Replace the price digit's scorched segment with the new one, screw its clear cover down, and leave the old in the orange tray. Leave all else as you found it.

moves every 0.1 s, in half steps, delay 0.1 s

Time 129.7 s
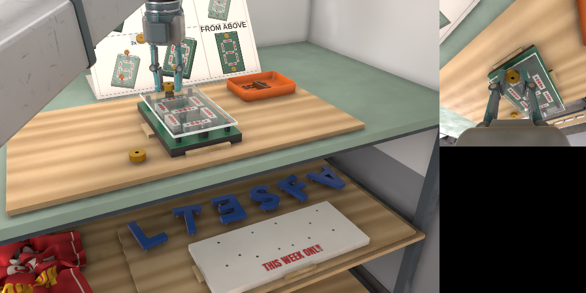C529 R474575441500600500597500476027e468521417

R500500500500650500500
R500500500500650500500
R500500500500650500500
R500500500500650500500
R500500500500652500500
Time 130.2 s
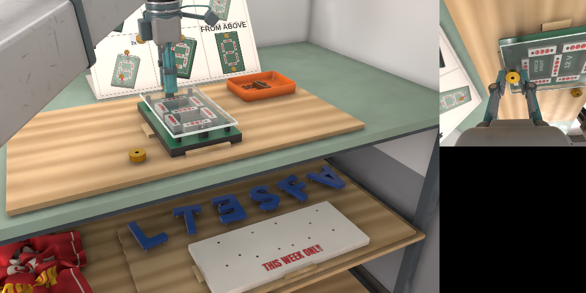C529 R474575441500600500521500402027e468522417

R500500500500652500500
R500500500500650500500
R500500500500650500500
R500500500500650500500
R500500500500642500500
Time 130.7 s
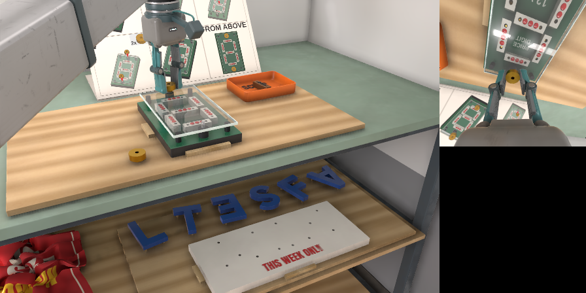C529 R474575441500600500421500439027e468522417

R500500500500602500500
hold
hold
hold
hold
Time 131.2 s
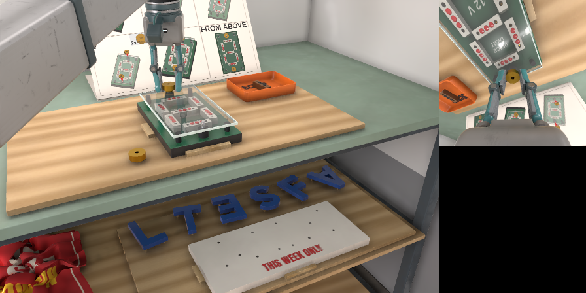C529 R474575441500600500400500501027e468522417

hold
R500500500500450500510
R500500500500400500500
R500500500500364500500
R500500500500354500500
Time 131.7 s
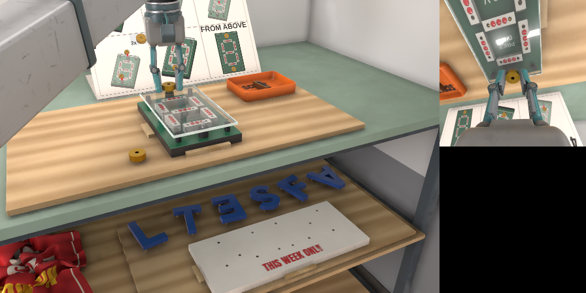C529 R474575441500600500406500467033e468522417

R500500500500352500500
R500500500500350500500
R500500500500350500500
R500500500500350500500
R500500500500350500500
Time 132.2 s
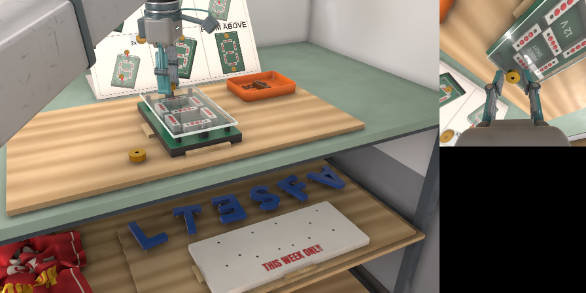C529 R474575441500600500476500403037e468522417

R500500500500350500500
R500500500500350500500
R500500500500350500500
R500500500500350500500
R500500500500348500500
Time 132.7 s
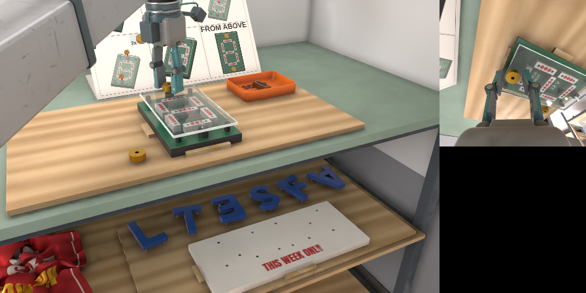C529 R474575441500600500584500445037e468522417

R500500500500348500500
R500500500500350500500
R500500500500350500500
R500500500500350500500
R500500500500350500500
